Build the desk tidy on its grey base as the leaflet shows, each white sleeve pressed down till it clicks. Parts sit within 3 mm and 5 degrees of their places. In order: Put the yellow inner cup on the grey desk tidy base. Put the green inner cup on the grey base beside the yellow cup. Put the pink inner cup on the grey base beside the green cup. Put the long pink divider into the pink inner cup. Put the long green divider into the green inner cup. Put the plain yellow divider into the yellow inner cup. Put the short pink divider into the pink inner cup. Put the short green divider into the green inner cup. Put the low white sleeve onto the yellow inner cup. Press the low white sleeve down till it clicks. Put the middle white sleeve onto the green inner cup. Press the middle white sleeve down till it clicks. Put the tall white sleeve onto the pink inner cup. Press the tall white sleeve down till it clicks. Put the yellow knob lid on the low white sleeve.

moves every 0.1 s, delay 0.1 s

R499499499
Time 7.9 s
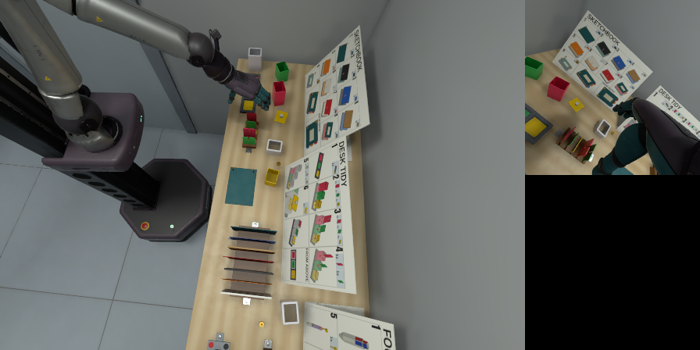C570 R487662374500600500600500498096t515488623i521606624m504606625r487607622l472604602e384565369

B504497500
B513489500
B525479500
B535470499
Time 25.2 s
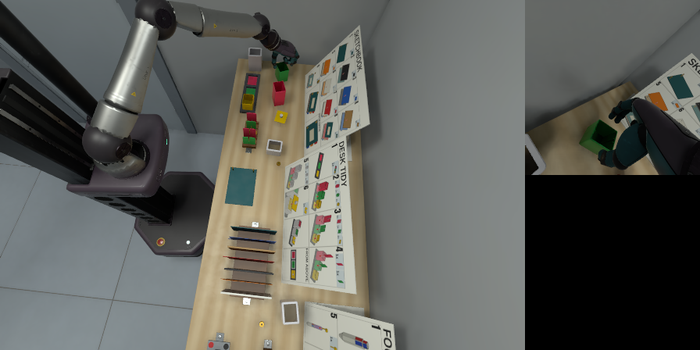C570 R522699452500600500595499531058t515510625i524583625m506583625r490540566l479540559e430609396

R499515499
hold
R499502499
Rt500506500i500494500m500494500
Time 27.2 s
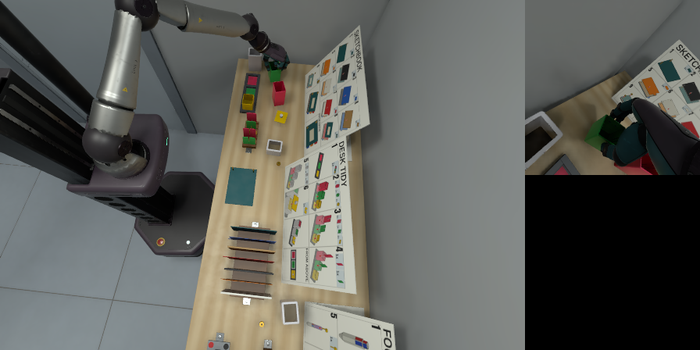C570 R511697444498600499598502518039t515522624i524575625m506575625r490541558l479540553e418602397

R449493463497519503500t501520495i499490498l500501499e448487501
R452495466497518502500t502525493i499487497m500488496r499502499
R463503473497514502500t502527492i499486497m500487496
R475511482498509501500t503528492
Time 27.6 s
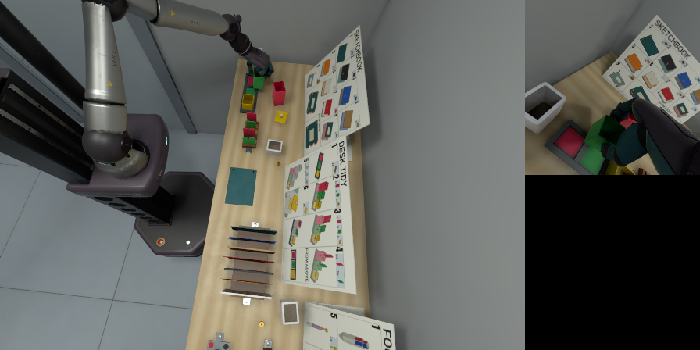C570 R492695432494600497600506494039t515521624i524575625m507575625r490543556l478542551e398597398

R487512490t503529491i498486497m499486496
R494509495499502501500
hold
hold
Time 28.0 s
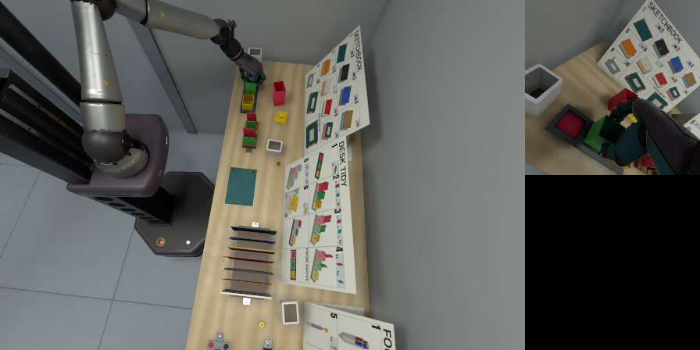C570 R488699429493600496599506489038t515522624i523575625m506575625r490543556l478542551e395598399

R499500499t503528492m500487496
hold
Rt503526492
Rt503526493i499487498m499488497
hold
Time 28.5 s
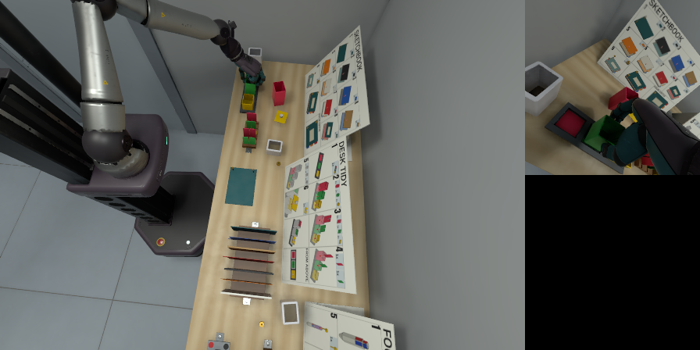C570 R488699429492600495599507488038t515522624i523575625m507575625r490543556l478542551e396598399

Rt502525493
Rt502524493
Rt502523494i499487498m500488497
R499501500501500499500i499488498m500489497
R497503500
R497505499501500499500t502522495
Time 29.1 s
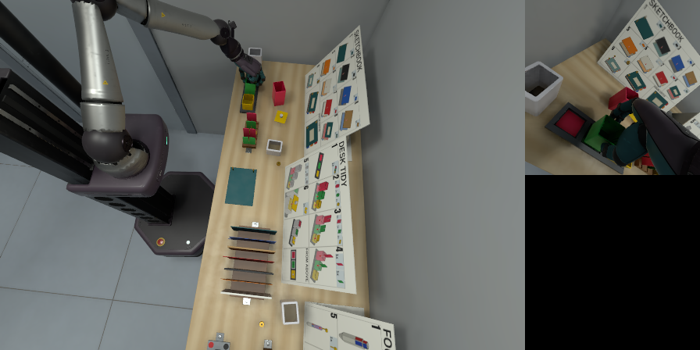C570 R488699429493600496599507488039t515522624i523575626m506575625r490543556l478542551e395598399

R497505499501500499500
R499505500
R501503501t501521495i499489498m500490497
R502502501501500499500
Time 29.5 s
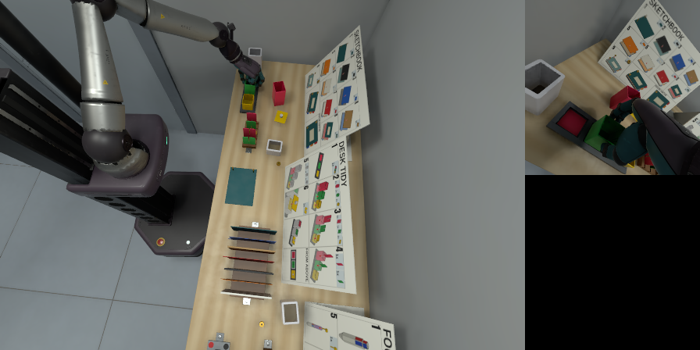C570 R487701429494600497599506488039t515522625i523575626m506575625r490543556l478542551e395599400

R500501500501500498500
R498501498502500497500
R497501497503500496500
R497502497503500495500
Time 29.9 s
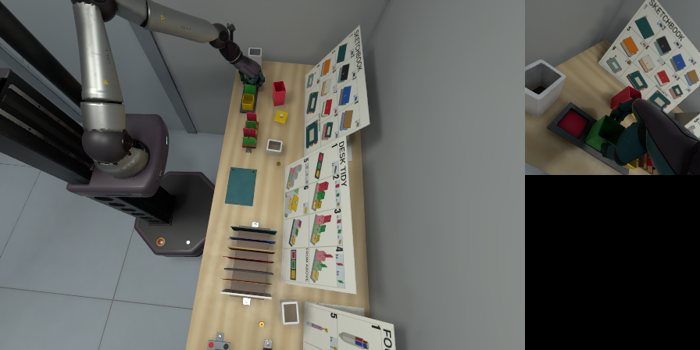C570 R487702429495600498599504489039t515521625i523575626m506575625r490543556l478542551e394600400

R496503496503500495500
R496503497502500496500t501510498i500495499m500495499
Rt501500500i500499500m500499500
R498500498501500499500t500498500i500502500m500502500
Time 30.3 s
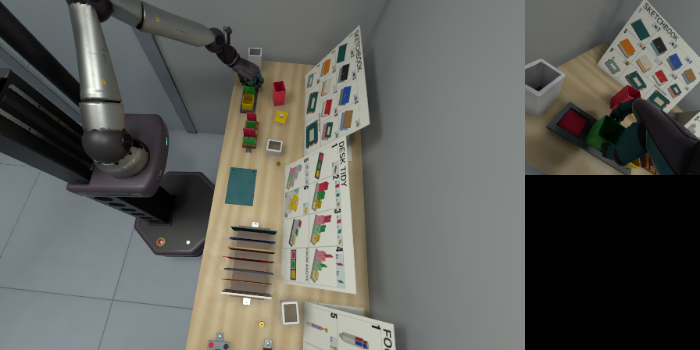C570 R486703429500600501599500488039t515521625i524575626m506575625r490543556l478542551e391601401

R499500499t500496500i500504500m500504500
Rt500494500i500505500m500505500r500499502l500499501
Rm500504500r501497503l501497503
Rt500498500i500500499m500499500r500499505l500499504
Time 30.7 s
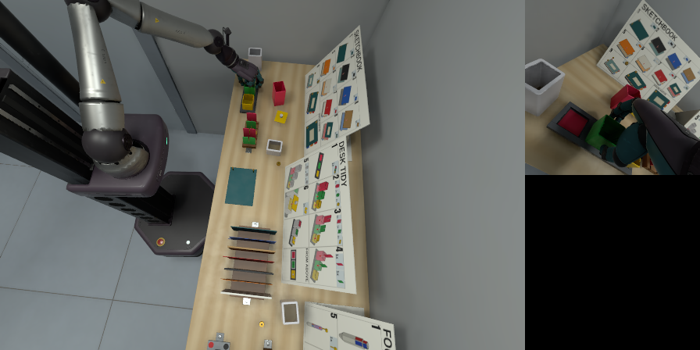C570 R486703428501600501599499488048t515517625i524579626m506579625r490543556l478542551e390601401

Ri500498500m500498500r500499504l500499503
Rl500501504
Rr500500502
Rr500500502
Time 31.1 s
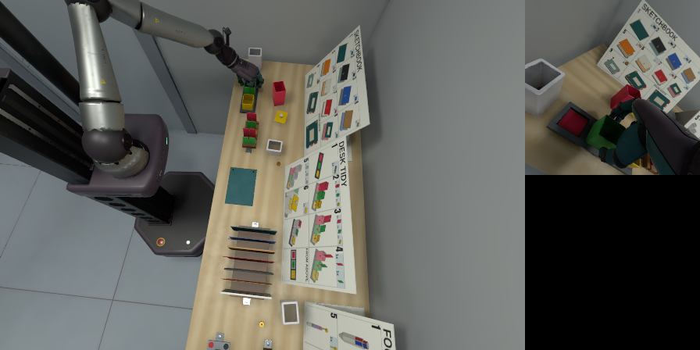C570 R486703428501600501599499488050t515514625i524579626m506579625r490541561l478540556e390601401

Rr500500502l500500501
Rr500500502
Rr500500502
R499497499r500500502l501500501
R499489499
R501478498l501499501
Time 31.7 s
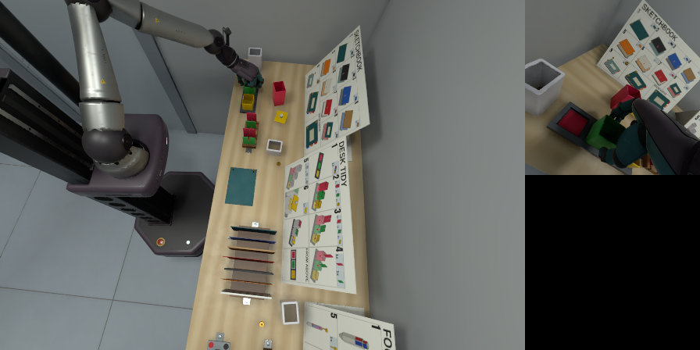C570 R486703428501600501599499488049t515515625i524579626m506579625r490541565l478540558e390601401

R511467496500497500500
R525462492500493500500
R543467487500488500500
R556476483499484500500t500496500i500505500m500505500
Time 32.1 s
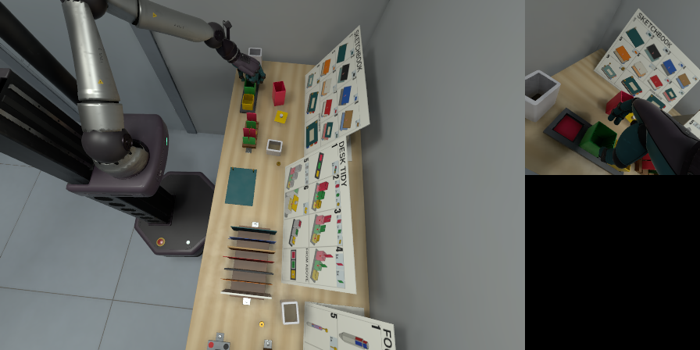C570 R489695428501600501600499491049t515515625i524579626m506579625r490541566l479539559e392595397

R564484481499482501500
R564488481499482500500
R552497485500486500500m500501500
R535506489500490500500
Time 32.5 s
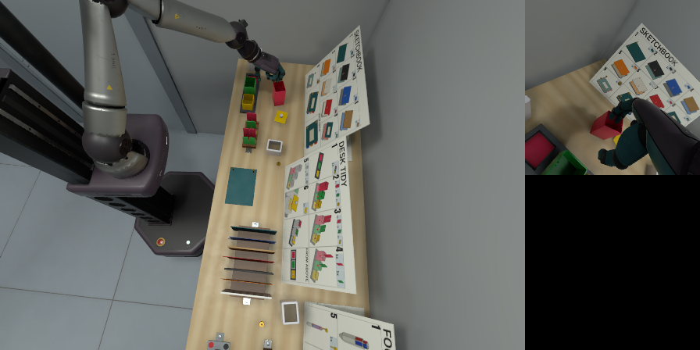C570 R510688421500600500599500512058t515511625i524583626m506583625r490541566l479539559e417588386

R518510494
R507508496
R502504498
hold
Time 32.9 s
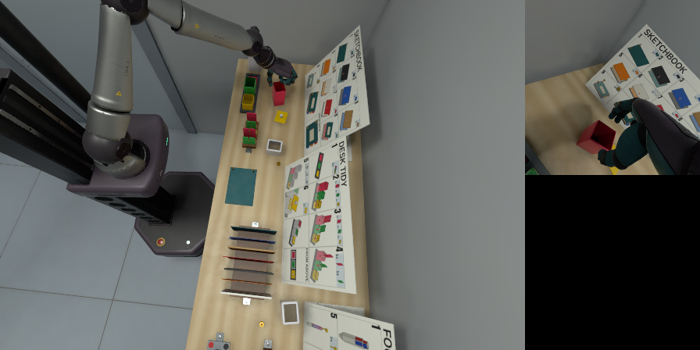C570 R517691419500600500598500519058t515511625i524583626m506583625r490541566l479539559e423589384

hold
R499500499
hold
hold
R499507499501500499500
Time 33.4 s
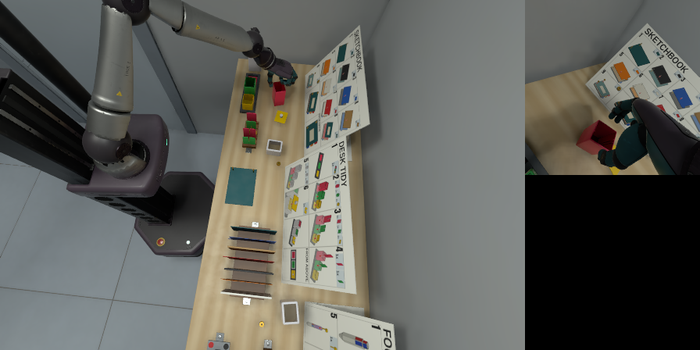C570 R517692419500600500598500518058t515511625i524583626m506583625r490541566l479539559e423589384

R499514499
R499520499
R499520499
R499515499
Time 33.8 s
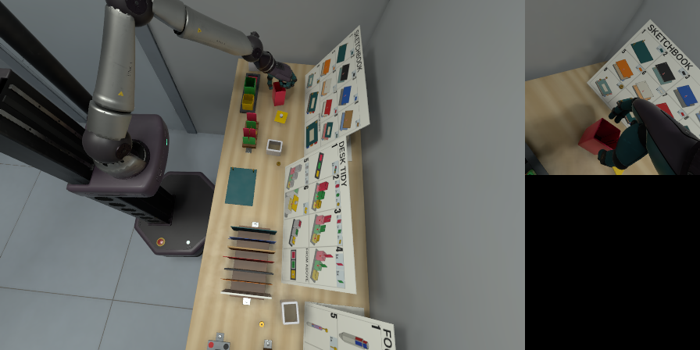C570 R517697419501600500598499518058t515511625i524583626m506583625r490541566l479539559e424592386

hold
hold
Rt500506500i500495500m500494500
Rt500512500i500488500m500488500
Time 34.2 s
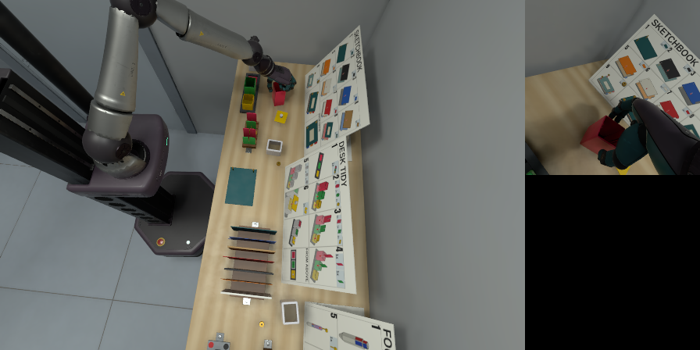C570 R517699419501600500598499518058t515511625i524583626m506583625r490541566l479539559e425593386

Rm500489500
Rt500510498i500496499m500495499r500500499
Rt502525493i499490497m499490496r500500497l500500498
Rt504539486i498482495m499483493
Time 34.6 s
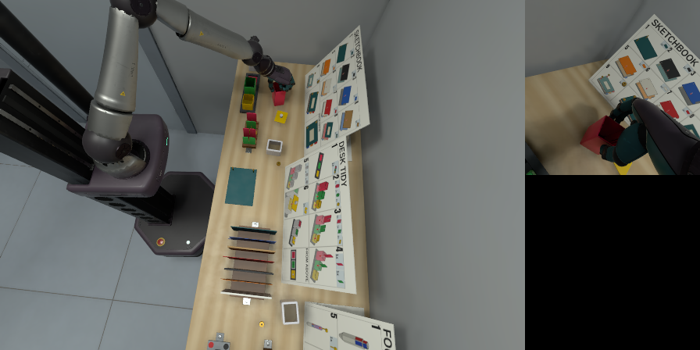C570 R517699419501600500598499518040t515519624i524575625m507575625r490540565l479539559e425593386

R499497499t504539486i498480495m499480493r500500497l501500497
R498489500t504539485i498478494m499479492r500500497
R496478502500501500500t503537486i498479495m500480493l501501498
R487465510501504501500t502533489i498482496m500482495r500500497l500500498
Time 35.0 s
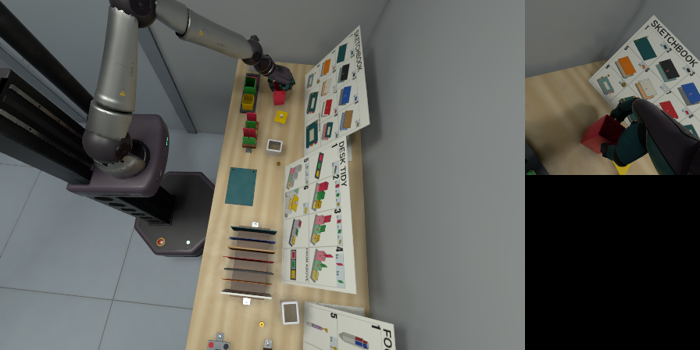C570 R517697420501600500598499518038t516521624i524574625m506574625r490540561l479540555e424592386

R477456519501507502500t502529491i499485497m500485496l500500498
R466453528502510502500t502525493i499487497m499487496r500501497l500500498
R461452532502512503500t501521495i499489498m499489497l500501498
R458455535502513503500t501518496i499491498m500490497r500501498l500501498
